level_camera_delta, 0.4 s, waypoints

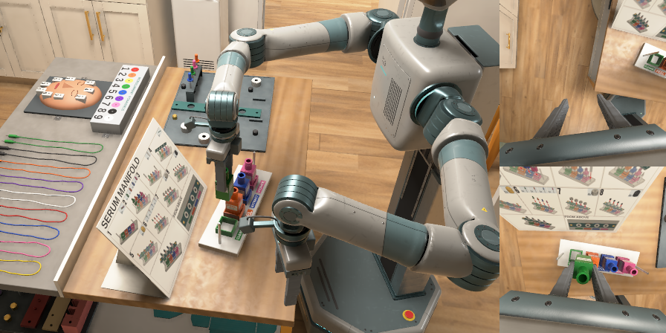R -53 989 976, 0 100 1, 30 -1 95, 40. L 90 904 594, 0 100 0, -19 0 98, 71. Base. Camera 1181, 1 69 72, 100 -2 0

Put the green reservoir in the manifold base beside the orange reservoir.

R504574468500502501494 L500500501500500500500 B501500500
